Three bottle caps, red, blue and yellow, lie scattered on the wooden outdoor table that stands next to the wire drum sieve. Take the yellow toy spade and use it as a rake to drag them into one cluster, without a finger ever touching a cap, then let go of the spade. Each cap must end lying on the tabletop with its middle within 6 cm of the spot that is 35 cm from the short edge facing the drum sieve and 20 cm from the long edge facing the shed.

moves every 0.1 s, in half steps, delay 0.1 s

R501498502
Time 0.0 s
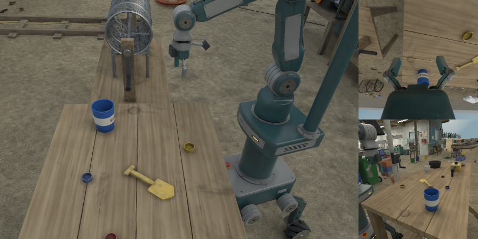C539 R511632487500600499534499406070

B501504494
R502496501 B504515480
B508529463
B512540449
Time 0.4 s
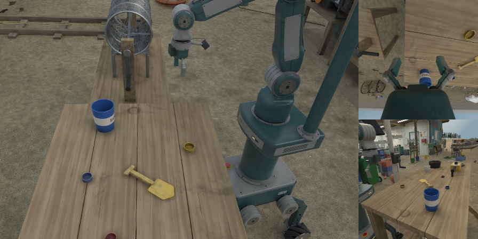C539 R511632489501600499528499404070

B513545442
B513542444
B510533453
B507520469
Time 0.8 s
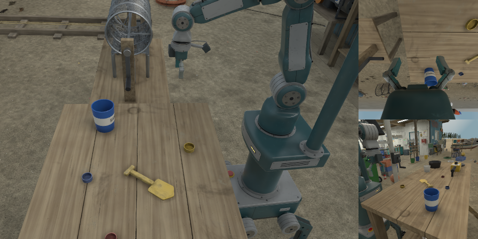C539 R510632485500600500514500401070

B503507487
hold
R501498511
hold
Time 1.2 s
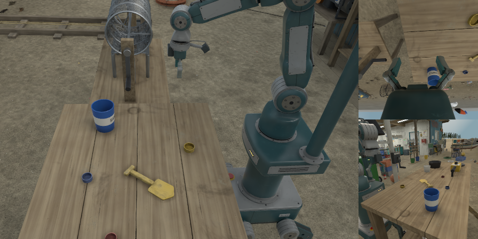C539 R510632487500600499510499400070

hold
hold
hold
hold
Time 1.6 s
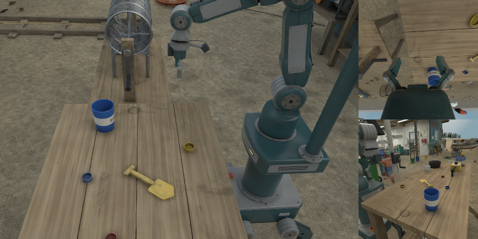C539 R510632486500600499510499400070

hold
hold
R500498494498502499500
R494500482497506497500
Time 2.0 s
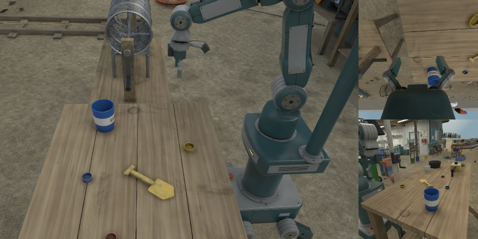C539 R509632486500600499509499400070

R487502462493512494500
R480508441488516489494
R471514420486520484500
R466522407484524481488
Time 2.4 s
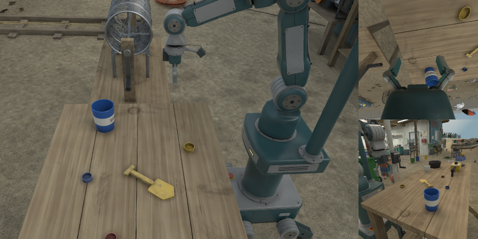C539 R506634476507600493500493400070

R464528400485524480500
R464530398485524478482
R464534398488524476500
R464536400488522476482
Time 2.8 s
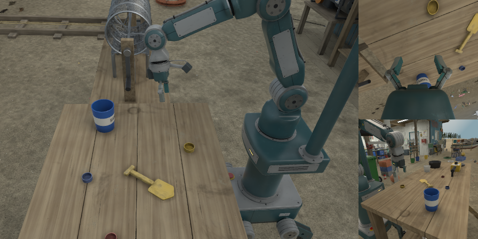C539 R497641451522595479477484404053

R463540402488520474500
R465542402491518473494
R467544405492518473500
R467546405495516472496
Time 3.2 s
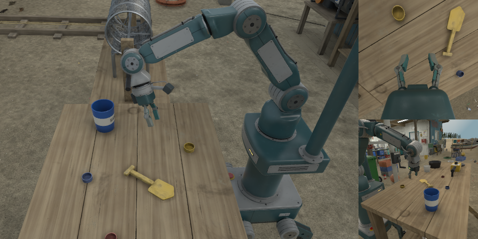C539 R489651429537588469461485409041

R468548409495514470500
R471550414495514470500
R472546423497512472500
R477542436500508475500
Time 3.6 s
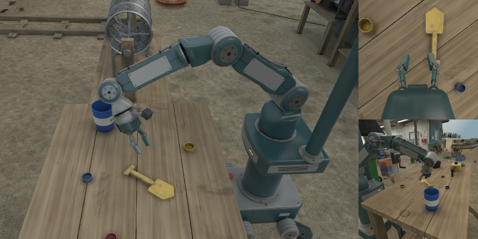C539 R483660412551578464451493413038

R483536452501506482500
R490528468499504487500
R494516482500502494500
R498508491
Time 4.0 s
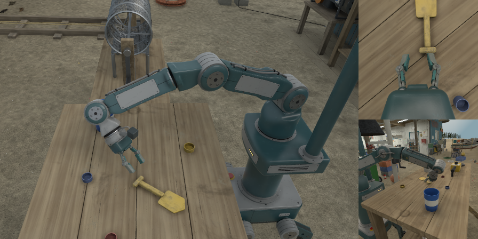C539 R479668402560571463447500415038

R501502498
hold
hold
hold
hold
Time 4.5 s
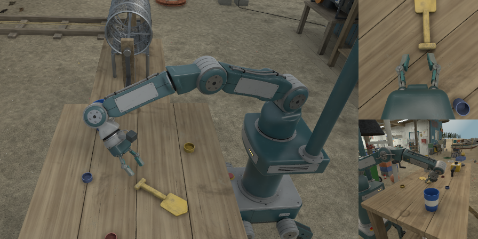C539 R479669401560571463447500415038

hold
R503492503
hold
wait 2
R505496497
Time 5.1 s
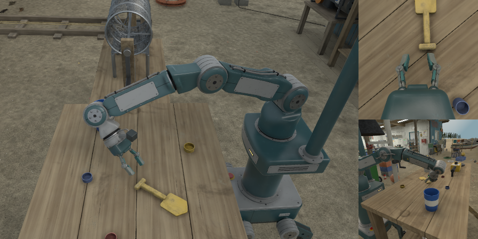C539 R479669401560571463447500415038

R511492490499500498500
R523490475
R533492461
R537496454
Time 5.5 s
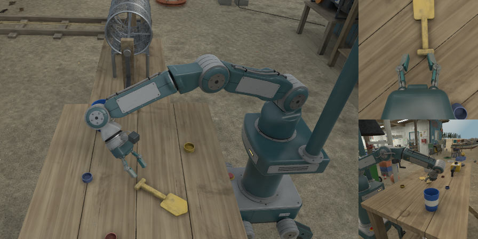C539 R483668396561570463447500415038

R534504457
R526506470
R516502486
R507498496
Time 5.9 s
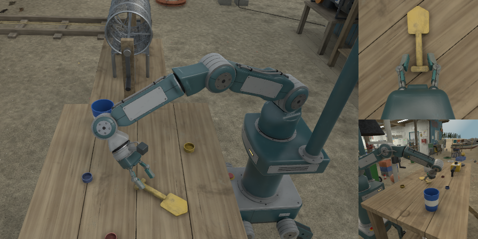C539 R489669389560570463447500415038

hold
hold
R501506502
R504516501
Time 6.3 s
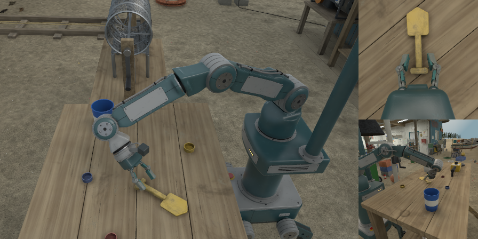C539 R489669389560570463447500415038

R504522501
R503520503499498502492
R501512502
R501504502500500500500
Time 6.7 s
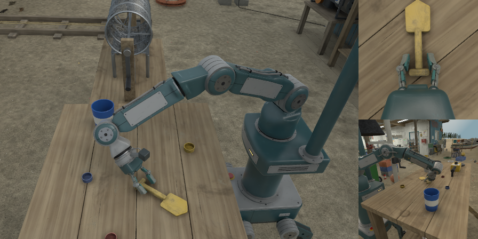C539 R489675389560571463448500415030

hold
hold
R501496502500500500470
hold
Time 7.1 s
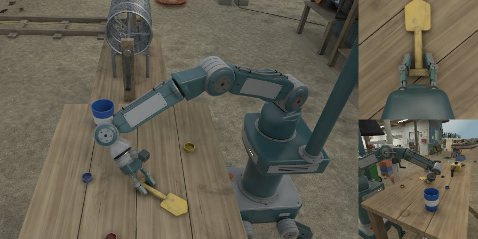C539 R489675389561570463448500415023

hold
hold
R502496501
R502490501
R501482502
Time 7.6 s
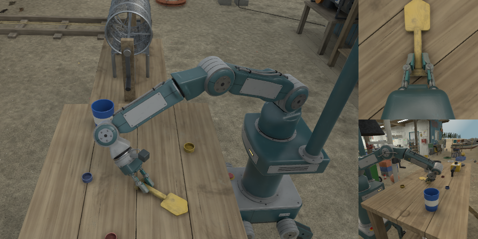C539 R489675389561570463448500415015

R501468502
R501460502
R501466502
R501476502
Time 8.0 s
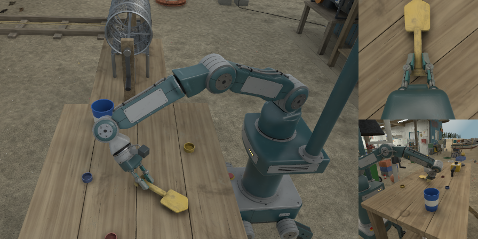C539 R489669389560571463448500415015

hold
hold
hold
R502492499504502501500
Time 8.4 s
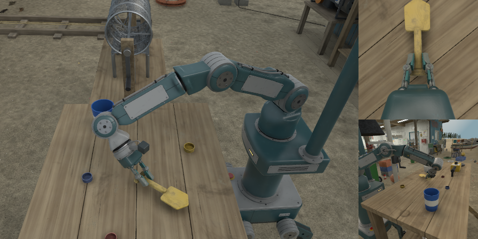C539 R489667389561570463448500415015

R501488496510506503500
R497478487520514503500
R495468480530524504500
R493456471541536509500
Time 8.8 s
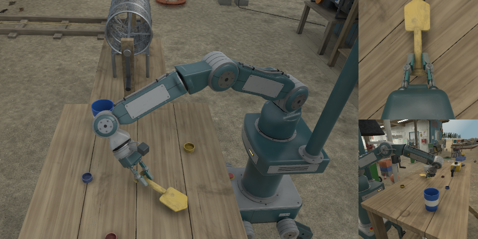C539 R488664386557575467441509420015

R491446465546544512500
R490442458547552516500
R488444458544558520500
R488448458540560523500
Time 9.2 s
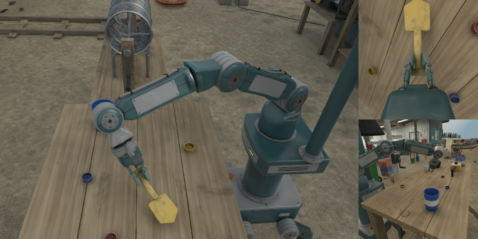C539 R486654378539590479416525451015

R488456458533562525500
R488464458526564527500
R486474457519566530500
R486488457513566530500
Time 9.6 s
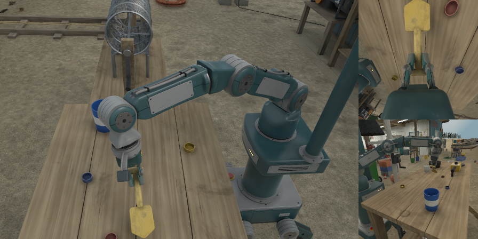C539 R483645368513598489401513500015

R488500460507562531500
R490508466499552527500
R494516474496542522500
R498528485496528515500
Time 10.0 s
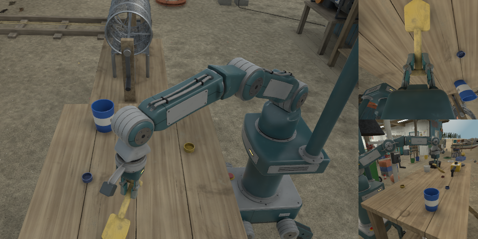C539 R480646360491599492408495538015

R502536494496516509500
R507528514497508505500
R513514530
R520502549500500500500
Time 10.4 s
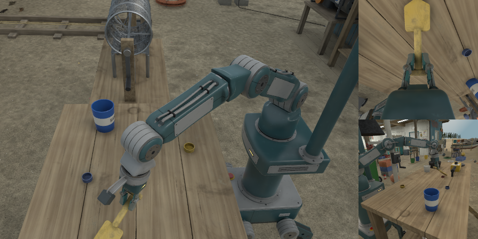C539 R480654360481598492415488552015

R525498562
R531494572
R532496574
R534496577
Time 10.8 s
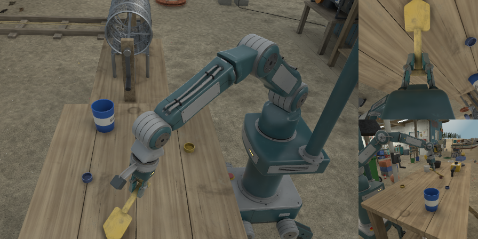C539 R486654373482598492415488552015

R534496577
R532494576
R532496576
R532496576
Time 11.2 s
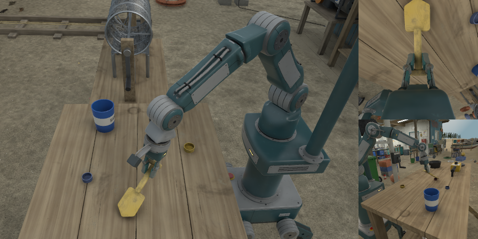C539 R492654390482598492415488552015

R532496574
R532496574
R534496577
R534496577
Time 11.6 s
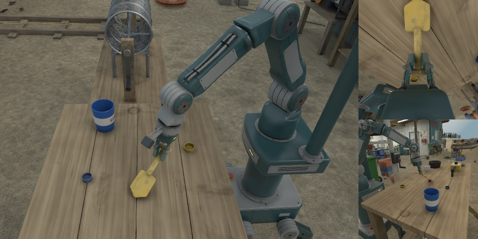C539 R498654404482598492415488552015

R532496576
R532496576
R532496574
R530496570
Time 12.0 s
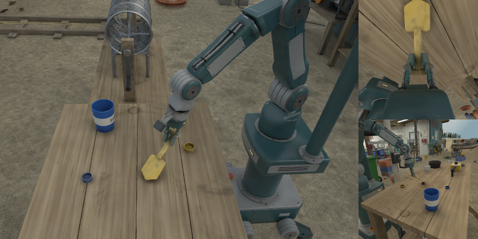C539 R506654422482598492415488552015

R524496560
R519496540
R511492521
R503480505
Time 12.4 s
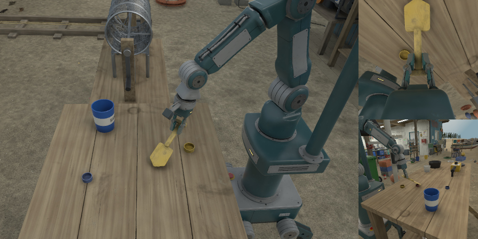C539 R510654433482598492415488552015

R499466498
R498464493
R500470494
R501482498
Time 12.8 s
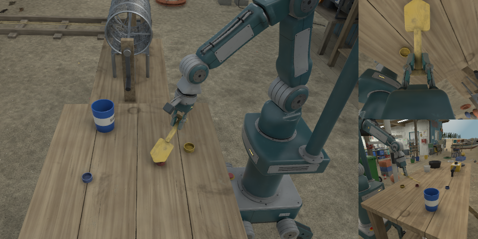C539 R510648432482598492415488552015

hold
hold
hold
R496496501
R488496497499502498500
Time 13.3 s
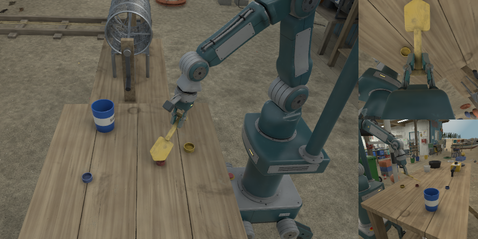C539 R510647432482598492415488552015

R473496493495506495500
R457496489493512494500
R438498484491514494500
R423498480488516491500
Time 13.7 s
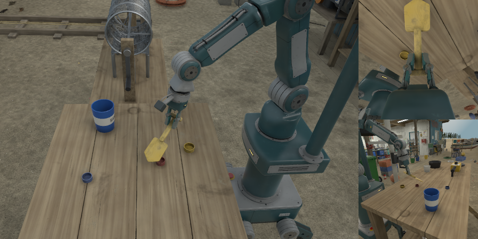C539 R504647430485598490417493556015

R413500476486518490500
R411500475484518490500
R409502475484516490500
R409502475484514490500
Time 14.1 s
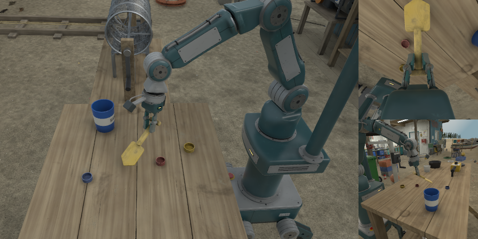C539 R483647423492598481426507567015

R409504475482512489500
R411506475482512489500
R415506476484510490500
R421508478484508490500
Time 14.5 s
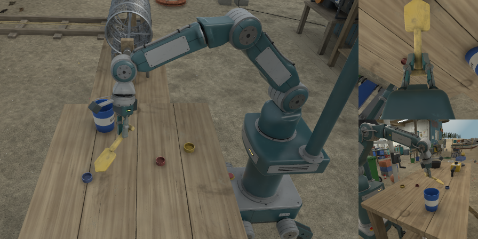C539 R465649418498596471433520571015

R437512482486506492500
R454518486489504495500
R477524494
R496528499
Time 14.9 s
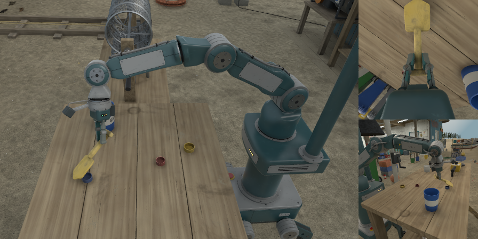C539 R450653413503592462438532572015

R519518505498500501500
R537508510
R556498515
R570496516
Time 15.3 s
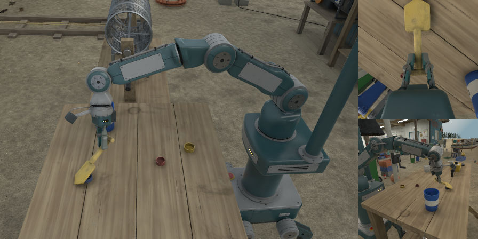C539 R455658414502592461438532572015

R576494518
R577496520
R579496521
R580496519
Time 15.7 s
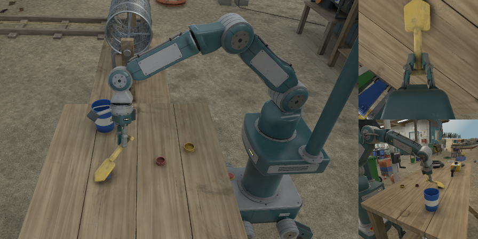C539 R469657417502592461438532572015

R578496518
R577496520
R577496520
R578496518
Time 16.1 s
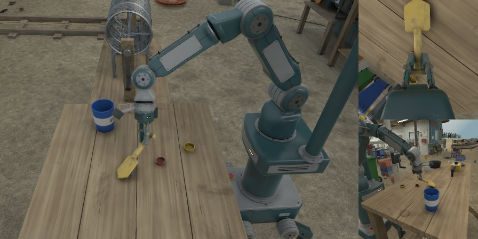C539 R488657422502592461438532572015

R578494518
R576494518
R570496518
R558498515
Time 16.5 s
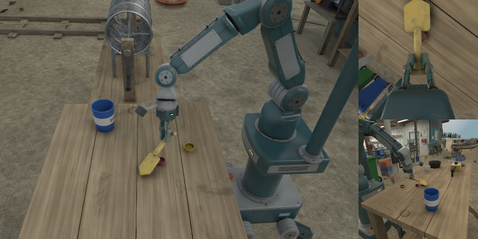C539 R503657425502592461438532572015

R539496510
R519492505
R506480502
R496466501
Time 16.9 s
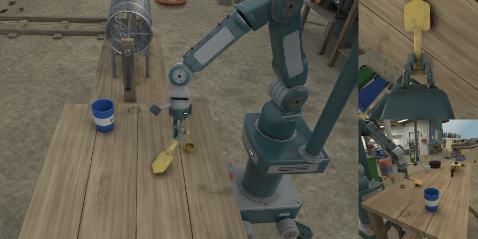C539 R511657427502592461438532572015

R492464500
R494470500
R498482501
hold
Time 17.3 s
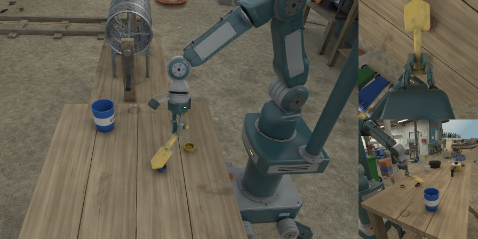C539 R510650426502592461438532572015

hold
R503496503501496502500
R506496502503488503500
R508494500506476508500
